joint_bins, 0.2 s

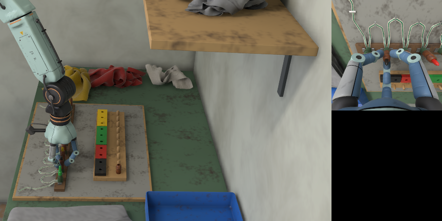R joints 22 39 105 4 30 -86, 446 -190 863, 1 0 -100, 51 86 0, 16, tips 0 -16 146, 14 8 146, -13 8 147. Torso joints 306. Base. Camera 556 -1575 1861, 13 86 -50, 99 -10 8

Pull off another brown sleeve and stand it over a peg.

128 128 128 128 128 128 0 128 129 127 125 126 126 131 127 126 128 128 128 128
